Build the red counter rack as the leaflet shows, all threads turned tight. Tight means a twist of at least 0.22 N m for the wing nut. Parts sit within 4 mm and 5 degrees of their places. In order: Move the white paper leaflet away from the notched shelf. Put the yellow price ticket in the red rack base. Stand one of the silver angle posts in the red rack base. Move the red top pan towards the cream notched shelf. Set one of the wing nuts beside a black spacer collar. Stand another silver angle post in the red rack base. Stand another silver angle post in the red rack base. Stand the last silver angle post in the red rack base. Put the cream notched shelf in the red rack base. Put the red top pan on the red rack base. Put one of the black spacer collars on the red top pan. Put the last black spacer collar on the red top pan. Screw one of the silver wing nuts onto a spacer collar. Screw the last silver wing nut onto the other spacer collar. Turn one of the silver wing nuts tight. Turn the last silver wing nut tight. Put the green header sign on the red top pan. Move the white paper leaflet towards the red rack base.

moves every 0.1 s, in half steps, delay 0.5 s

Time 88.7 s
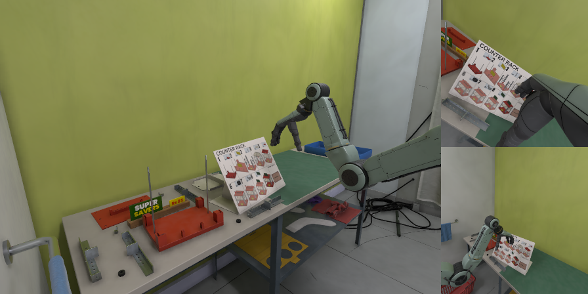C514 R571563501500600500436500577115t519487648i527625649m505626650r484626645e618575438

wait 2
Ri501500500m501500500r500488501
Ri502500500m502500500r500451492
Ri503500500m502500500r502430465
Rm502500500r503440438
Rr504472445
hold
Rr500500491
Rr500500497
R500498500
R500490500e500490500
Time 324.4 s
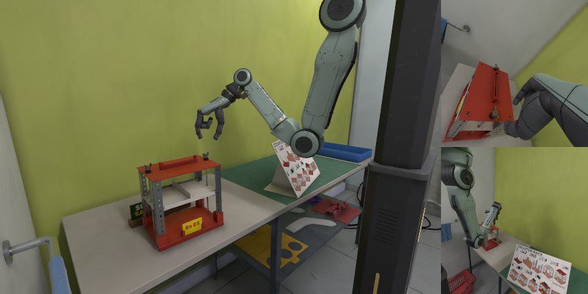C514 R486546477491600502402491480027t519524648i520588650m508552589r486548580e575547451

Rt500497501r500500501
hold
R500504500i500502500
R500512500502500499500
R502520499
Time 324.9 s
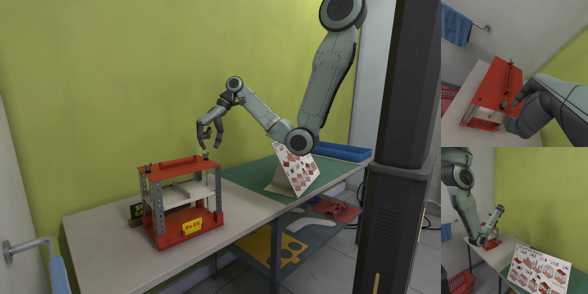C514 R487555477500600499406499467018t520530648i520582650m508552589r486548579e573547453

R504526500
R514524502
R532514503
R541504493
R535500471
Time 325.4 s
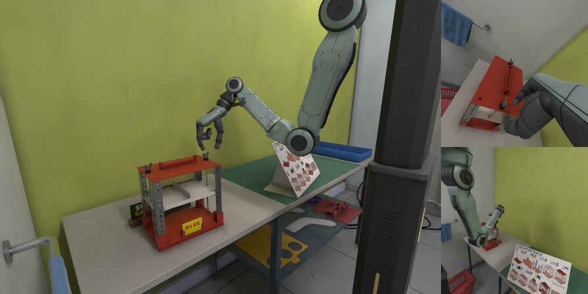C514 R487556477500600500406500467023t519526649i520586650m508553590r486548580e574547452

R515500456i500497500
R488502453i500496500
R465502465499500498500
R450502492
R454502519i500503501
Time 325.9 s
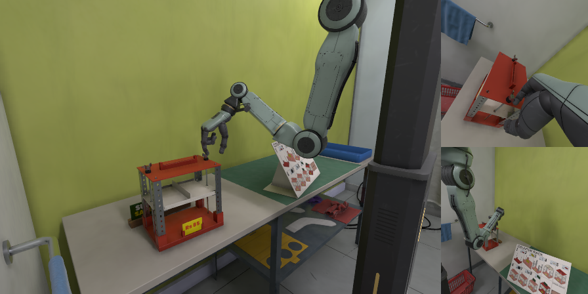C514 R493561477499600500406500467025t519526649i519588650m508553590r486548580e580548449

R472500541i499504501
R501500550i499504501
R528500542i499503500
R544498520
R549498491i500498499
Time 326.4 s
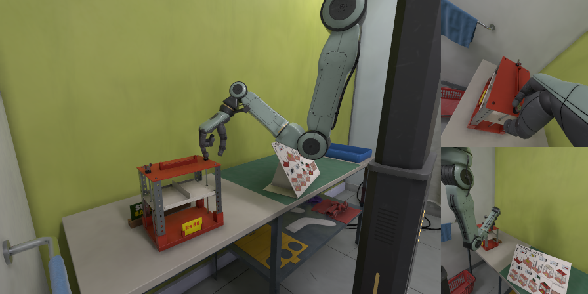C514 R489561469500600500405500468021t519526649i520582649m508553590r486548580e579548447

R536500468i500495499
R515502454
R488502453i500495499
R465502465
R451500489
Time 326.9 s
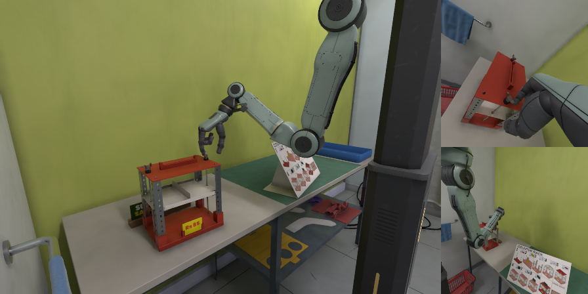C514 R490561478500600500405500468026t519527649i519590651m508553590r486548580e578548450

R454502520i499503501
R472502541i499504501
R501500550i499504501
R526498543
R545498522
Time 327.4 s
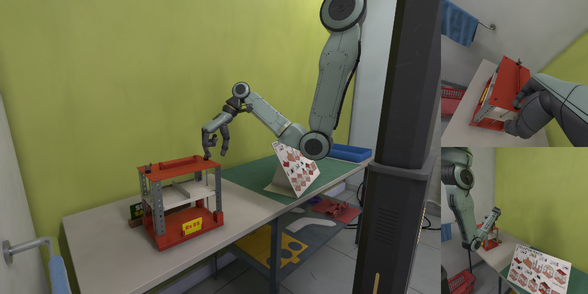C514 R492561469500600500405500468022t519526649i520582649m508553590r486548580e582549446

R547500492
R537502466i500496500
R515500454
R488500453i500495499
R465502465
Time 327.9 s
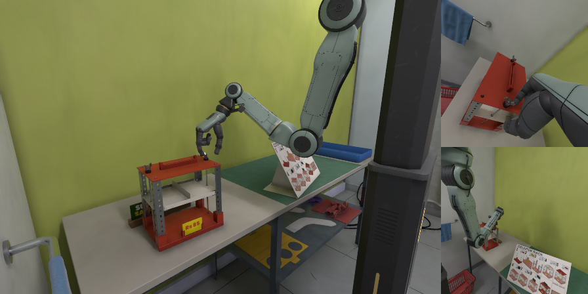C514 R488561477500600500405500467025t520527649i519588650m508553590r486548580e576548451

R450502492
R454502519i499503500
R472502541i499505501
R501500550i499505501
R528498542i499504501
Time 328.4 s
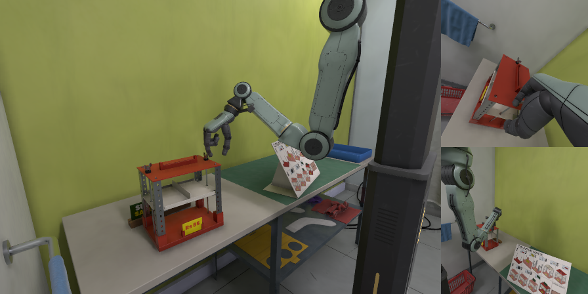C514 R494561470500600500405500468022t520526649i520583650m508553590r486548580e583549446

R545498522
R549500491i500498500
R536502468i500495499
R514502452
R488500453i500495499
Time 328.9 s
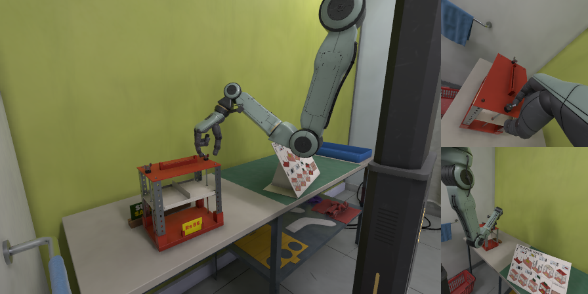C514 R486562475500600500405500467024t520527649i519587650m508553590r486548580e576548450

R463502466
R450502492
R454502520
R472500541i499504501
R501500550
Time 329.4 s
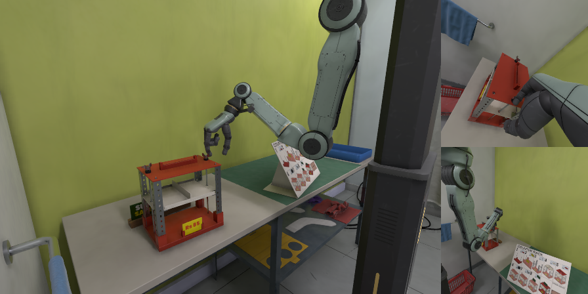C514 R495562473500600500405500468023t520526649i519586650m508553590r486548580e583549446

R527500541i499503500
R545498517
R542498501i500498499
R523500496i500495500
Ri501494500
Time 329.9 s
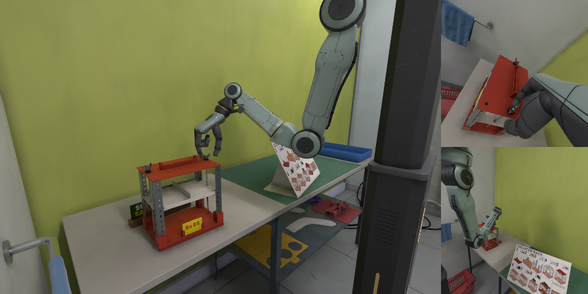C514 R485562473500600500406500467023t520526649i520584650m508553590r486548580e576548449

Ri501493499
Ri501493499
Ri501494499
hold
R506500493
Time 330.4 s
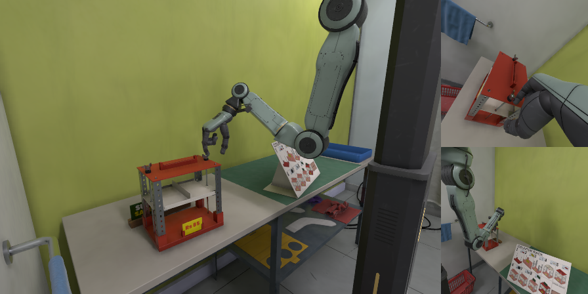C514 R493562478500600500405500468026t520527649i519590650m508553590r486548580e580548449

R512500488500498500500i500498500
R513500485
hold
hold
hold
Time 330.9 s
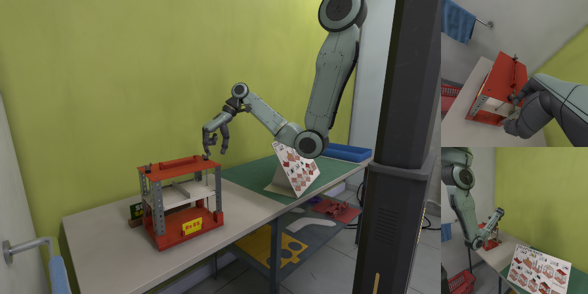C514 R493562478500600500405500468023t520526649i520584650m508553590r486548580e580548449

R499494498t500504500i501496500
R496486502t500506500i501495500
R495478504i501495500
R491474504505496502500t500505500i500496500
R482482488525482517500t500501500i500499500
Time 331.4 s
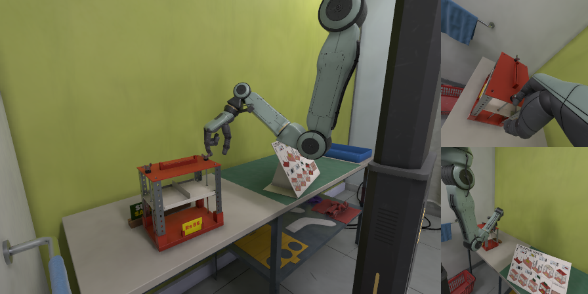C514 R495562476500600500405500468023t520526649i519585650m508553590r486548580e582549447

R475494474544466531500t501508498i501493498m500500498r500500498
R473498468536452528500t500501500i500499500m499500500r501500500
R471498474521442517500t500503500i500498500r501500500
R474504485509444511500t500508498i501492498m500500498r500500498
R479514492505452506500t499500500i499501500m500500501r499500500
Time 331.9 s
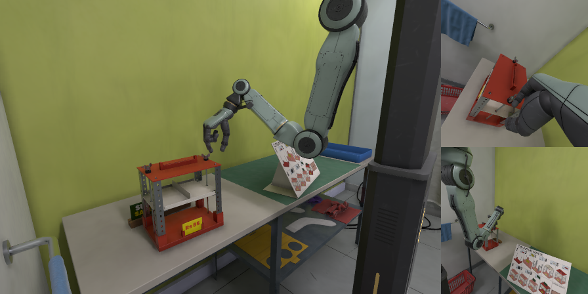C514 R494558477500600502406500466014t520532649i521580650m508553590r486548580e579548449

R489522496501472502500t500502500i500499500m501500500
R499526498t499495502i499505502m500500501
R504522498t500497501
R502516499500500500500
hold
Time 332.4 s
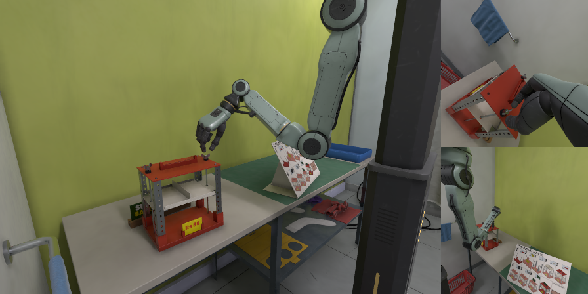C514 R485557471472594521431495428006t520538648i521575649m508552589r487548579e581549447

R498504501
hold
hold
hold
hold
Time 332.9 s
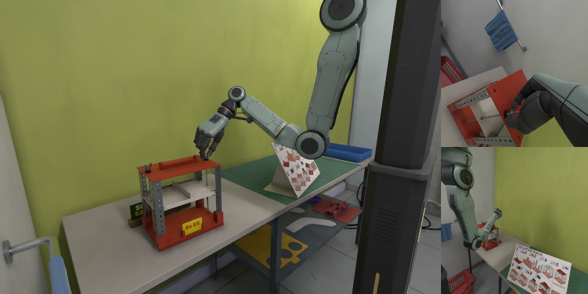C514 R484562470469594517440495420009t519536649i521577650m508552589r486548579e580548447

R497498503498514501500t500504500i500496500
R495498504497530499500t500505499i500496499
R496498502496544495500t501512497i502489497m500500498r500500498
R497498499490556493500t500501500i500499500m500500501r501500500
R498498501488562492500t501504499i501494499m500500499
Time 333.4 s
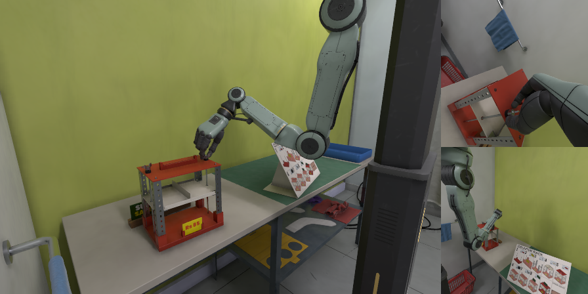C514 R484563470469594517440495420010t519536649i521577650m508552589r486548579e580549447

R496498502486562493500t502508498i501492498m500500496r500500497
R497500503484560494500t502506498i500494498m500500496
R498500505480560496500m500500496
R500500504479562496500t501504499i500496499m500500496r500500497
R501500506478562499500r500500497
